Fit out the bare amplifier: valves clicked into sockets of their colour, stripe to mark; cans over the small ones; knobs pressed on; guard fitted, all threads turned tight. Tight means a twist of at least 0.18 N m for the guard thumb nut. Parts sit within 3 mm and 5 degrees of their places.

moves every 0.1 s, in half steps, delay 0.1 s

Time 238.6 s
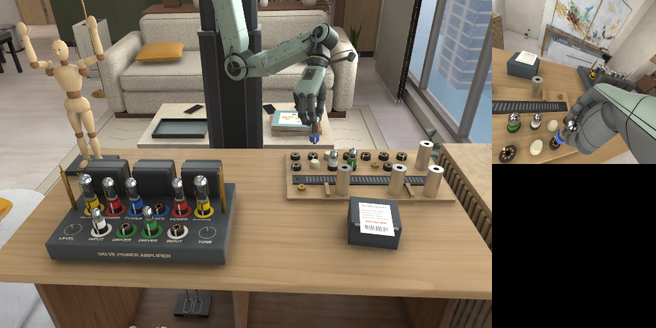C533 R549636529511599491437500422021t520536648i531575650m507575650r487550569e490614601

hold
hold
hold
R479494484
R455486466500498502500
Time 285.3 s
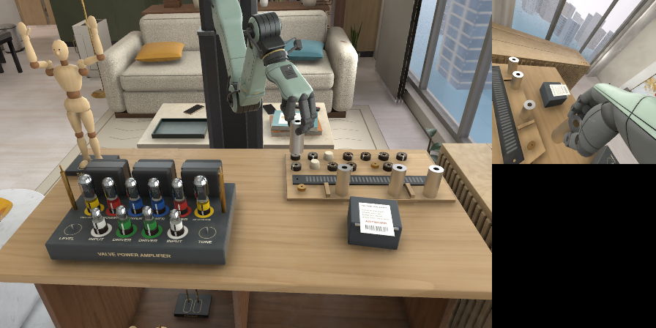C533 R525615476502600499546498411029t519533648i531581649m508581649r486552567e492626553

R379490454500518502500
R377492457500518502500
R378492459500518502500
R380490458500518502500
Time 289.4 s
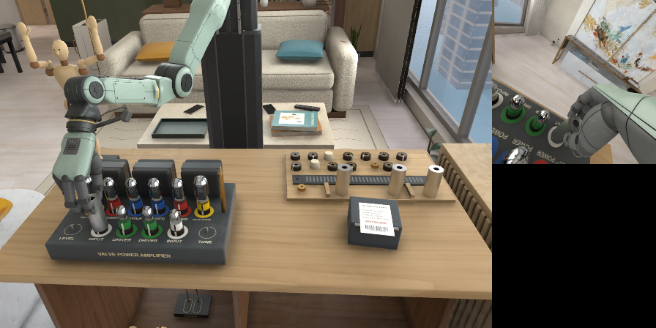C533 R403639431502600499484500401029t519533648i531581649m508581649r486552567e439604536

Rt506543481i496476491
hold
R502504500
R502514500
R500522500
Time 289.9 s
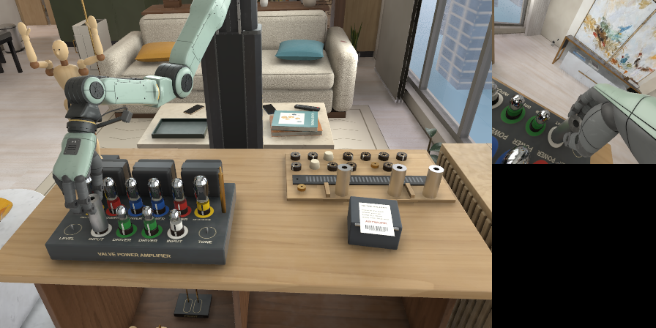C533 R403640431502600499484500401029t520532648i530581649m508581649r486552567e439604536

R500522500
R500522502
R500528502
R500534500
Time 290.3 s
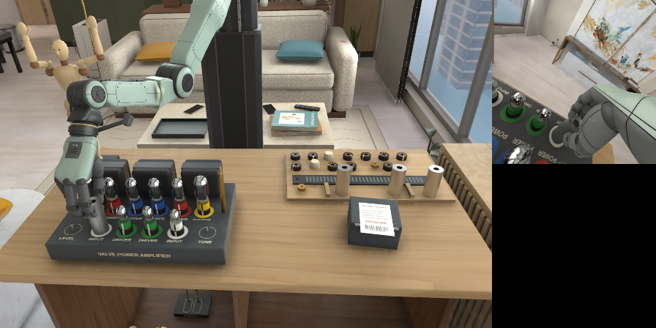C533 R403641431501600498484498401029t520532648i530581649m508581649r486552567e439604537

R500540500t505544481i497477493
R500542502
R502544502
R500546502
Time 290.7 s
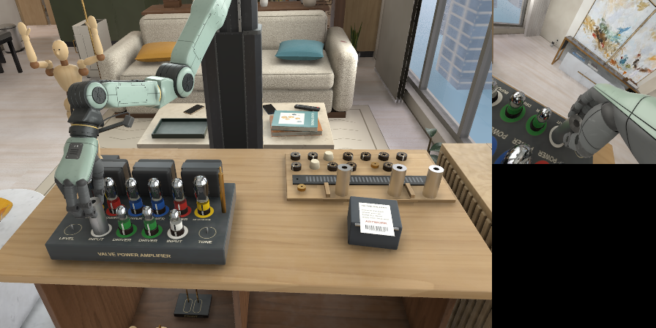C533 R403642431501600497484498401029t519532648i530580649m508580649r486552567e439604537

R500546502
R500538502
R500520502
R500506502
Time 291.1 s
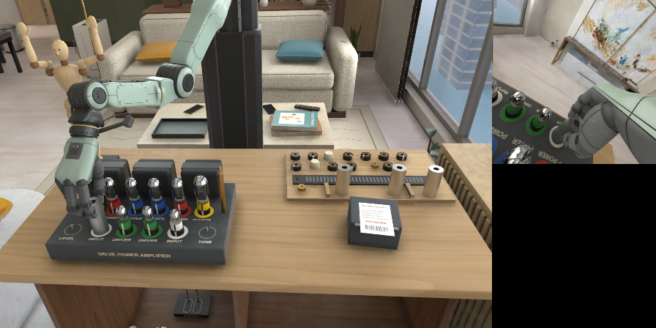C533 R403642431501600497484498401029t519532648i530580649m508580648r486552567e439605537

R500494502
R500488502
hold
hold
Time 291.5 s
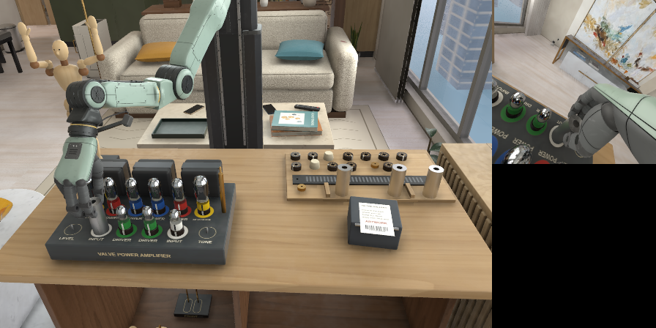C533 R403642431502600499484499401030t520532648i530581650m508580649r486552567e439605537

R500492502t504535488i498483495m499484494
R500494502t501512497i499494498m500494498
R500496502t500499500i500501500m501500500
Rm500501500
hold
Rt500500499i499500500m500500499
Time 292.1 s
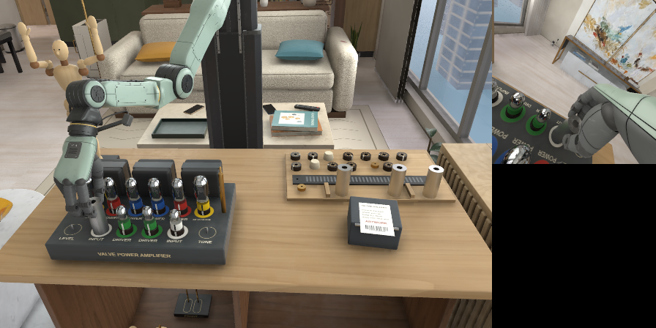C533 R403641431502600499484499401034t520529648i531583650m508582649r486552567e439604537

R502496500t500497500i499503500m500503500
R502476502t500492500i500507500m500507500r500498504
R507456505t500494501m500507501r500497507
R533452512500496500500t500498500i500503500m500503500r500498509
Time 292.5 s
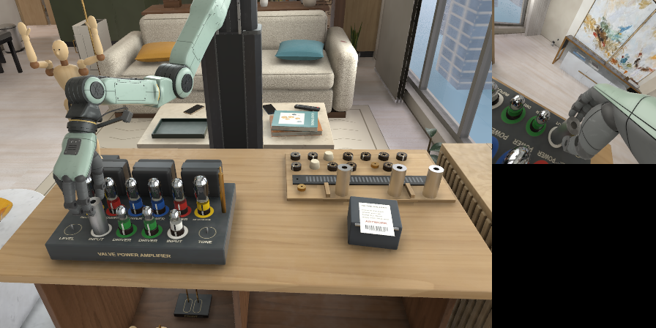C533 R403638431502600499484499401044t519524648i530588650m508588649r486550569e439604536

R565456520500490500500t500501500i500499500m500499500r500499507
R595462528502486500500i500498500r500500505
R617466534502484500500
R625472537502482500500r500500502
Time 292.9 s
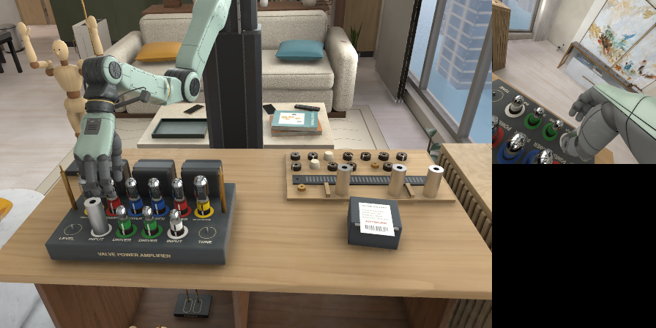C533 R419628436501600499492499400045t519524648i530588650m508588650r486549578e444608538

R626476539502482500500
R626478539502482500500
R626480541502482500500
R628482540502480500500
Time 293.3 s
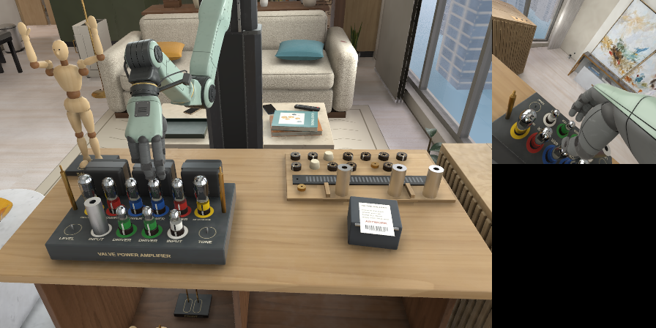C533 R446622444500600499505499400045t519524648i530588650m508588650r486549580e456616541

R628486540502480498500
R628490540502482498500
R628494540502482500500
R630502538502482500500
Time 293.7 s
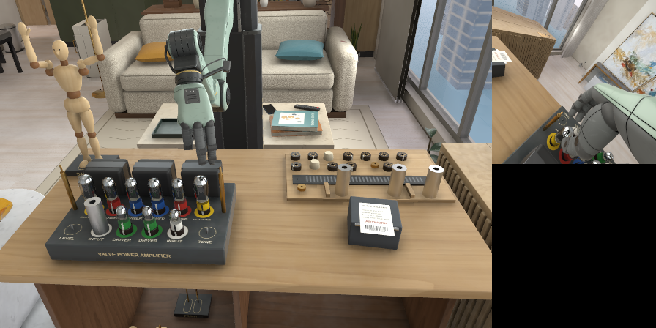C533 R474619453500600499518499402045t519524648i530588650m508588650r486549580e468621544

R630510538502482500500
R627516536502482500500
R625520537502482498500
R625522537502482498500
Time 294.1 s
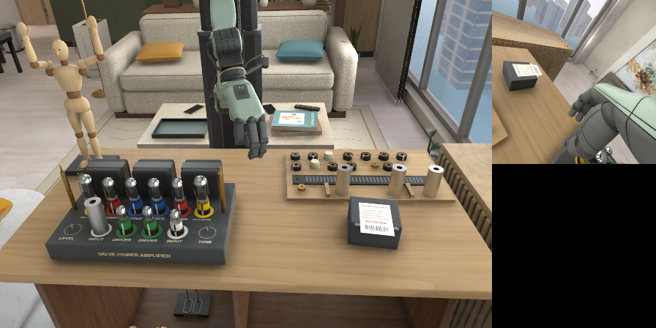C533 R502621461500600499531499405045t519524648i530588650m508588650r486549580e480624548

R623524537502482500500
R623528537500482500500
R621532538500482498500
R619536538500482498500
